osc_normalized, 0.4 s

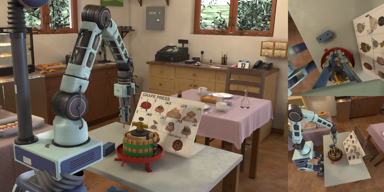R 443 73 194, 0 0 -100, 100 -6 0, 13. Base. Camera -727 -914 674, 78 58 -23, 60 -80 1

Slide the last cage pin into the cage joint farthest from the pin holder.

[0.077, -0.509, 0.213, -0.004, 0.005, 0.033, 1.00, 0.000, 0.000, 0.000]
